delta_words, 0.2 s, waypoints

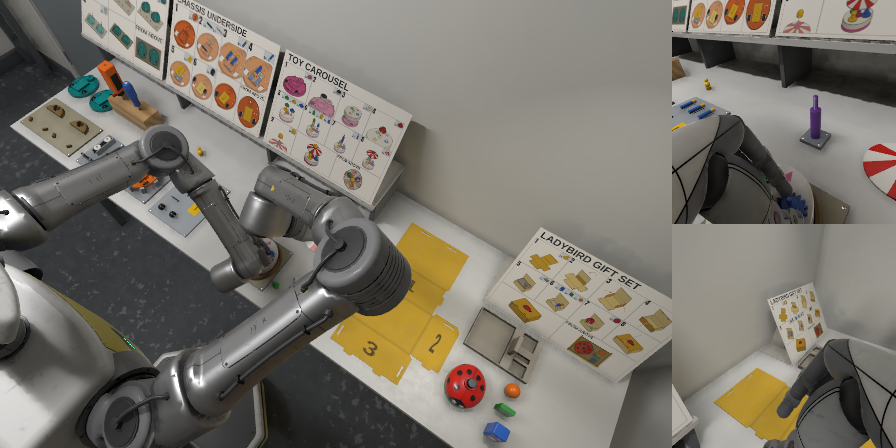R 28 871 473, 17 87 46, 95 -3 -30, 12, tips 15 31 134, 16 71 136, 7 47 80, -11 44 71. L -157 1147 516, 44 88 16, 34 0 -94, 6, tips 16 -36 134, 17 -67 135, 7 -49 68, -11 -46 60. Base. Camera 2015, 4 88 48, 100 -4 0

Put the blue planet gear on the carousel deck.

R right 0 close 1t500499500i500499500m500500500r500500499 L right 0 open 3t499503500i499497500m500500501r500500500 B500500500
